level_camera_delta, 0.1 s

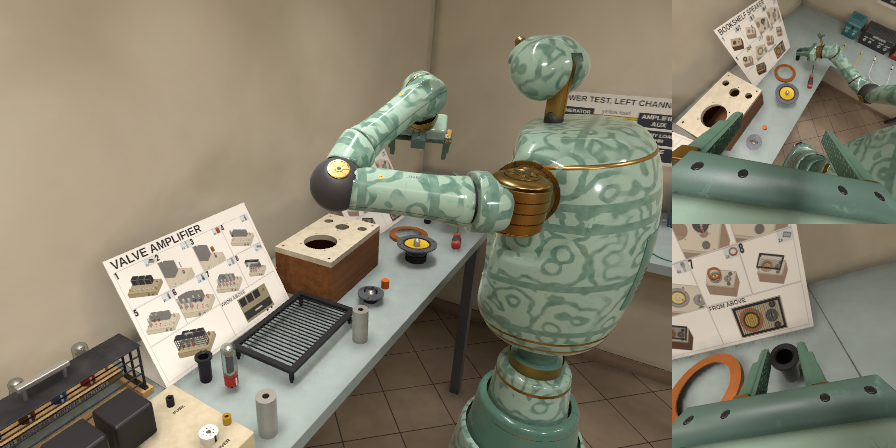R 359 669 1709, -74 45 49, 56 1 83, 37. L 196 294 1118, 10 73 67, 98 5 -20, 110. Base. Camera 735, 0 40 92, 100 0 0

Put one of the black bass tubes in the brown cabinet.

R500493500500500500491 L500500500 B500500500
